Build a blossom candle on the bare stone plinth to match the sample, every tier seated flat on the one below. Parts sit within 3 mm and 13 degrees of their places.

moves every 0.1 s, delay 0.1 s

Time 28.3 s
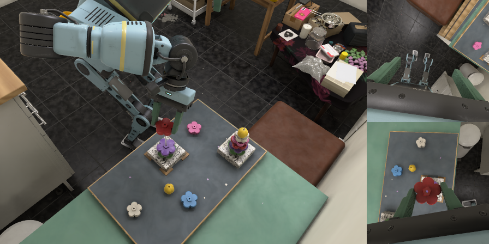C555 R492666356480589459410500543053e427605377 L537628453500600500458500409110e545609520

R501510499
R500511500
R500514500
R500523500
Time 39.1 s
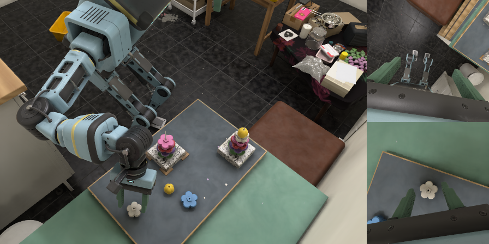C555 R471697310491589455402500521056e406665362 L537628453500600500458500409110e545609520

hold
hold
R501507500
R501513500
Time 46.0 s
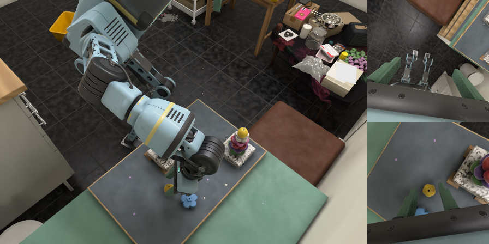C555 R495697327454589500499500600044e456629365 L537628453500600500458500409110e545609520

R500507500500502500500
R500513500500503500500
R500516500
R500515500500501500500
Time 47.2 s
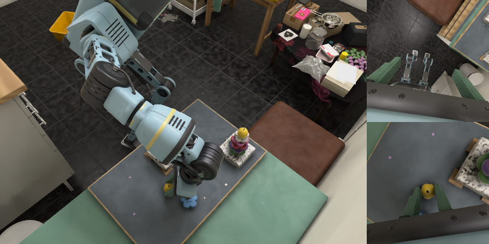C555 R495702327454589501502500600029e457631365 L537628453500600500458500409110e545609520

R498466512500491500500
R498464514500483500500
R498467515500475500500
R498469515500471500500
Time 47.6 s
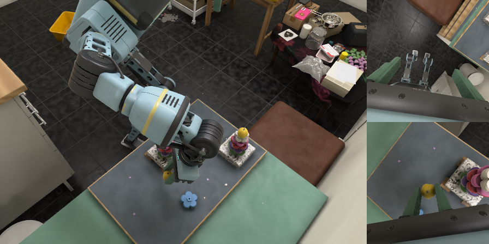C555 R494688332455589492483500599029e451624366 L537628453500600500458500409110e545609520

R498470515500470501500
R499470517500470501500
R500471519500470501500
R499473521500470500500
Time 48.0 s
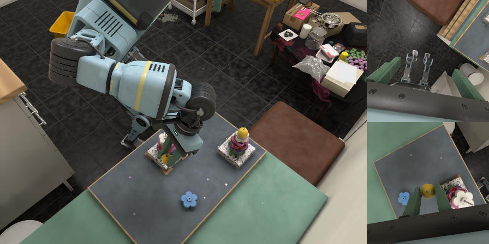C555 R494677338461589475447500585029e441616369 L537628453500600500458500409110e545609520

R499476523500471500500
R498481527501474501500
R498486530501477501500
R498493526500486500500
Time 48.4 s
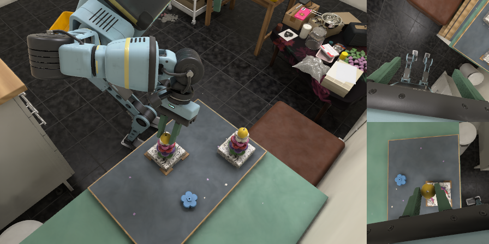C555 R493666350476589460414500551029e430613370 L537628453500600500458500409110e545609520

R498498518500495500500
R499501509
hold
hold
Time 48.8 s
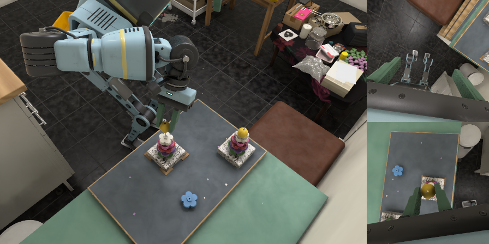C555 R493665356480589459410500543029e427612371 L537628453500600500458500409110e545609520

hold
R500502500
R500505500500499500500
R500508500
R500510500
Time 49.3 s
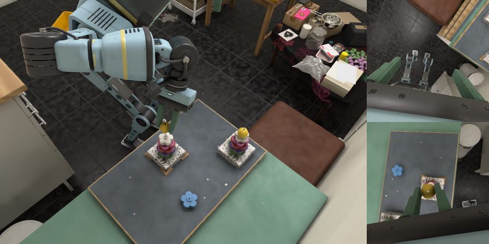C555 R493666356480589459410500543029e427613371 L537628453500600500458500409110e545609520

R500512500
R500513500
R500514500
R500515500
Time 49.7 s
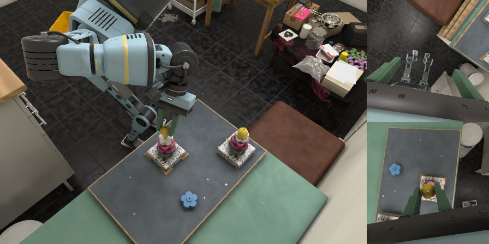C555 R493670356480589458410500543029e427614370 L537628453500600500458500409110e545609520

R500512500
R500508500
R500505500
R500504500
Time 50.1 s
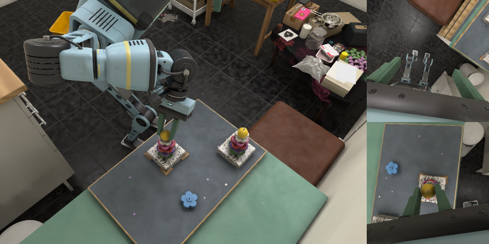C555 R493676356480589459410500543029e428616369 L537628453500600500458500409110e545609520

hold
hold
R500500500500500500515
hold
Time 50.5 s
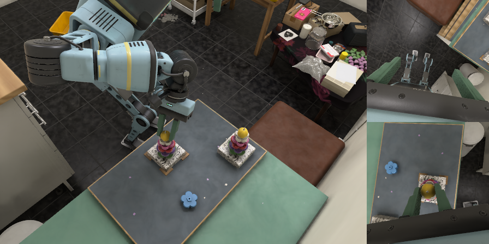C555 R492677356480589458410500543029e428616369 L537628453500600500458500409110e545609520

R500499500
R500497500
R500492500
R501484501
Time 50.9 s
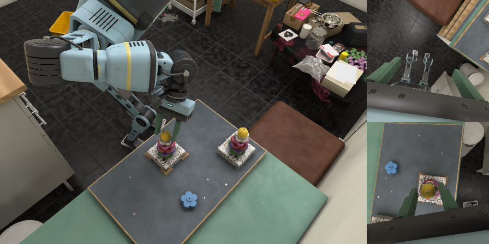C555 R492676356480589458410500543044e428616369 L537628453500600500458500409110e545609520

R503471507
R506461513
R509459519
R511462523
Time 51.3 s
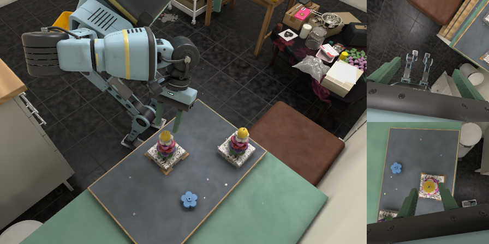C555 R494665359480589458410500543044e428611372 L537628453500600500458500409110e545609520

R509472520
R506483514
R503493506
R501498501
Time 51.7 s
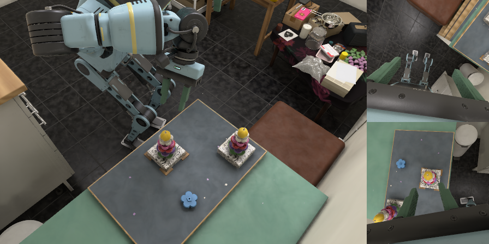C555 R497652367480589458410500543044e432603378 L537628453500600500458500409110e545609520

hold
hold
hold
hold
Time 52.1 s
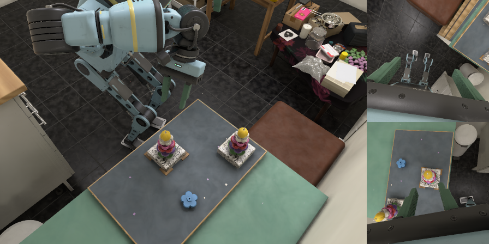C555 R498652367480589458410500543044e433603378 L537628453500600500458500409110e545609520

hold
hold
hold
hold
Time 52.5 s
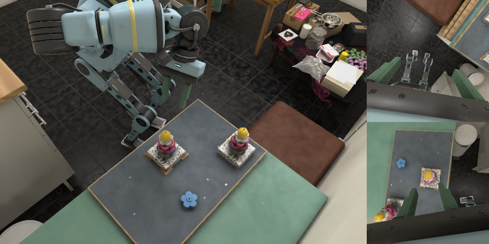C555 R498652367480589458410500543044e433603378 L537628453500600500458500409110e545609520

done
